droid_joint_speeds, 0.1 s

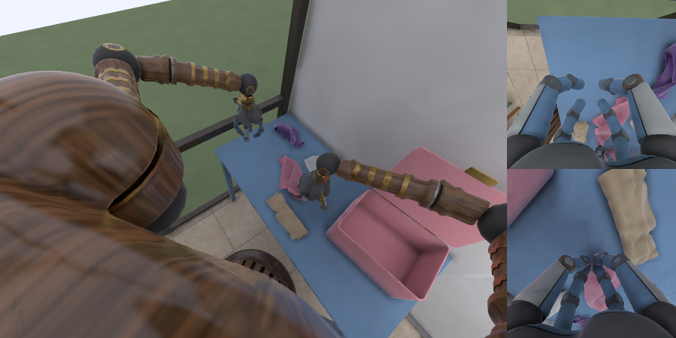R joints 22 74 -113 106 67 -74 6, 525 30 877, 0 0 -100, 9 100 0, 3, tips 0 -10 181, 13 3 179, 2 13 180, -12 -1 182. L joints 68 89 -112 104 83 -69 -117, 620 442 969, 0 0 -100, 90 43 0, 44, tips 0 31 179, 32 0 179, 0 -32 179, -32 0 179. Torso joints 458. Base. Head 35 58. Camera 94 43 1684, 43 30 -85, 57 -82 0

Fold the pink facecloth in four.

[0.00, -0.03, -0.03, -0.01, -0.03, 0.02, 0.00, 1.00, 0.000, 0.000, 0.000, 0.000, 0.000, 0.000, 0.000, 0.000, 0.000, 0.000, 0.000, 0.000, 0.00, 0.00, 0.00, 0.00, 0.00, 0.00, 0.00, 0.78, 0.000, 0.000, 0.000, 0.000, 0.000, 0.000, 0.000, 0.000, 0.000, 0.000, 0.000, 0.000, 0.000, 0.000, 0.000, 0.00, 0.00, 0.00]
